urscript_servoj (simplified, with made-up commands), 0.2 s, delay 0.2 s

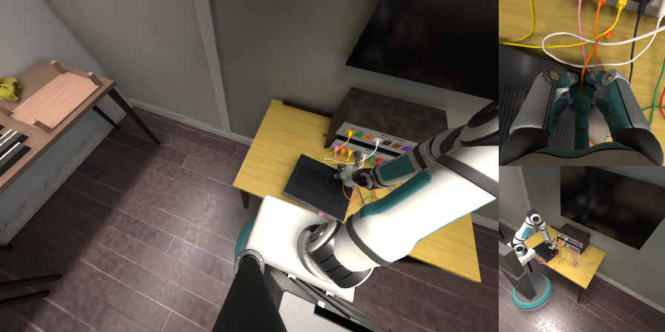R joints 24 31 138 125 18 -16, 469 -110 846, 43 9 -90, -59 -73 -36, 16, tips 0 -22 147, 21 -7 147, 4 3 142, 12 -17 93, -5 -3 141. Torso joints 714. Base. Camera -2 208 1637, 39 16 -91, 37 -93 0
servoj([0.4182, 0.5426, 2.4122, 2.1853, 0.3226, -0.2764])
rq_move(229)
set_thumb([0.000, -0.022, 0.147])
set_index([0.021, -0.007, 0.147])
set_middle([0.004, 0.003, 0.142])
set_ring([0.012, -0.017, 0.093])
set_little([-0.005, -0.003, 0.141])
set_torso([0.714])
set_base([0.000, 0.000, 0.0000])

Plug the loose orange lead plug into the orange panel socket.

servoj([0.4190, 0.4808, 2.4214, 2.0452, 0.2957, -0.1302])
rq_move(231)
set_index([0.021, -0.006, 0.147])
set_middle([-0.003, -0.003, 0.136])
set_ring([0.012, -0.017, 0.094])
set_little([0.002, 0.001, 0.136])
